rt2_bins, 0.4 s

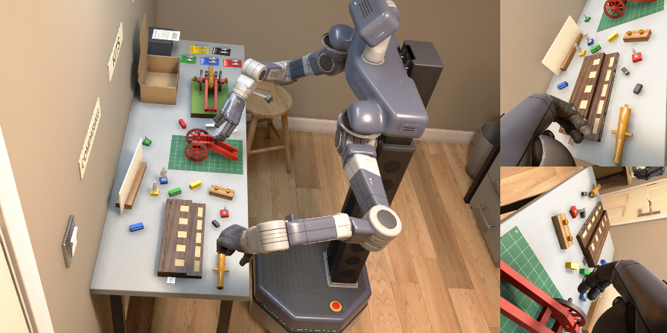R 463 -56 937, 57 -1 -82, 0 100 -1, 64, tips 15 7 125, 24 86 125, 6 87 125, -10 40 66, -21 39 59. L 407 506 989, 0 -1 -100, -65 76 0, 34, tips 15 -22 124, 23 -72 125, 6 -71 125, -10 -40 66, -21 -39 60. Base. Camera 523 1370 2138, -10 -72 -69, -99 2 12

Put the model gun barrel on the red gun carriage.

0 128 128 128 128 128 128 73 128 114 127 122 142 127 128 96 99 128 128 128 128 128 128 128 128 128 128 128 128 164 128 128 128 128 128 128 128 128 128 128 128 128 128 128 128 128 128 128
